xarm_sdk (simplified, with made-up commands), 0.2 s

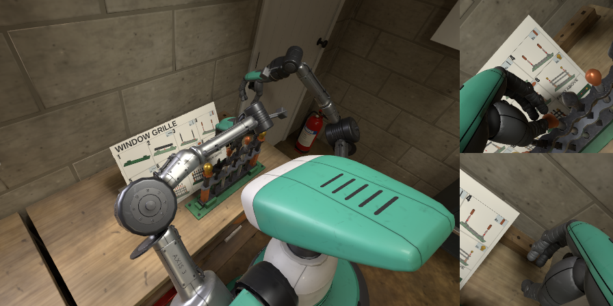R 523 -319 327, 0 2 -100, 100 1 0, 25, tips 15 27 125, 23 67 125, 6 67 125, -10 40 66, -22 39 60. L 436 -148 268, 0 -1 -100, -97 26 0, 3, tips 15 -38 125, 24 -56 125, 6 -56 125, -10 -40 66, -21 -39 59. Base. Camera 98 321 815, 41 -57 -71, -71 -69 15
right.set_servo_cartesian([523.1, -318.7, 327.0, 179.8, -1.1, 90.7])
right.set_gripper_position(222)
right.move_thumb(14.9, 26.6, 124.5)
right.move_index(23.4, 66.8, 125.3)
right.move_middle(6.2, 66.6, 125.3)
right.move_ring(-9.6, 40.5, 65.9)
right.move_little(-21.6, 39.1, 59.6)
left.set_servo_cartesian([436.3, -148.1, 267.7, -180.0, -0.7, -105.2])
left.set_gripper_position(28)
left.move_thumb(15.1, -37.6, 124.6)
left.move_index(23.8, -55.9, 125.1)
left.move_middle(6.3, -55.7, 125.1)
left.move_ring(-9.6, -40.1, 65.5)
left.move_little(-21.5, -38.8, 59.4)
base.move(0.0, 0.0, 0.0)

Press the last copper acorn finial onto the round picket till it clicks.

right.set_servo_cartesian([523.3, -318.6, 326.4, 179.9, -1.0, 90.7])
right.set_gripper_position(220)
right.move_thumb(14.9, 26.1, 124.4)
right.move_index(23.4, 66.8, 125.2)
right.move_middle(6.2, 66.5, 125.4)
right.move_ring(-9.5, 40.0, 65.3)
right.move_little(-21.4, 39.1, 58.9)
left.set_servo_cartesian([436.5, -148.8, 261.4, -180.0, -0.7, -105.2])
left.set_gripper_position(29)
left.move_thumb(14.9, -37.7, 124.6)
left.move_index(23.8, -56.0, 125.1)
left.move_middle(6.3, -55.5, 125.0)
left.move_ring(-9.6, -40.1, 65.7)
left.move_little(-21.1, -38.3, 58.9)
base.move(0.1, 0.0, 0.0)
